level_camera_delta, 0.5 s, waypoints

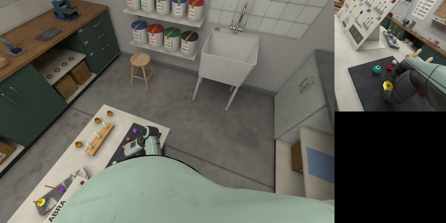R -202 934 278, 2 99 -15, -99 0 -11, 15, tips 19 33 149, 20 82 150, 8 53 85, -13 48 76. Base. Camera 953, 0 83 56, 100 0 0

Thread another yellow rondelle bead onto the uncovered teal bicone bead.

R500492500500500500485t500506499i501494499m500500496r500501496 B500500500
